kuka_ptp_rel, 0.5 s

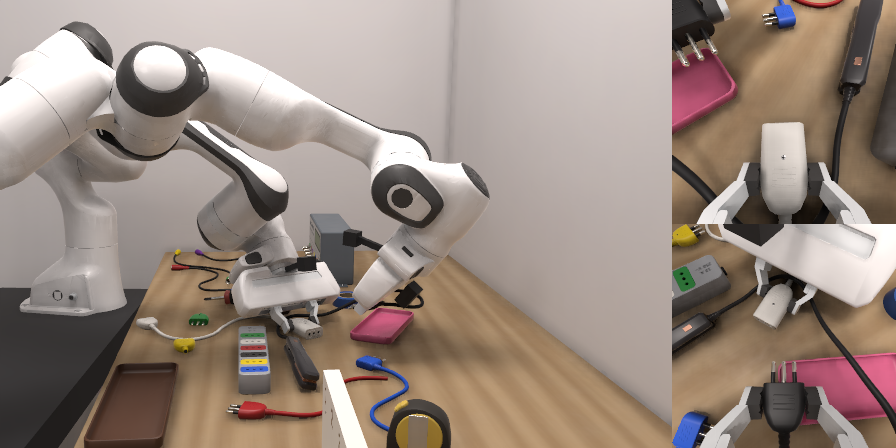R joints 43 56 -36 72 52 96 26, 641 -56 69, -55 29 -78, 45 89 1, 34. L joints -82 -51 121 128 133 46 66, 526 -4 16, 37 -59 -72, -85 -53 0, 37. Camera 538 -1259 413, 4 98 -17, 100 -4 2

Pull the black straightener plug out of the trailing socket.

R: PTP_REL {A1 -5.73, A2 12.37, A3 3.38, A4 -25.71, A5 -5.05, A6 8.50, A7 -0.76}
R: GRIP(0.0)
L: PTP_REL {A1 -0.07, A2 -0.03, A3 0.04, A4 0.08, A5 0.28, A6 0.20, A7 -0.25}
L: GRIP(52.1)
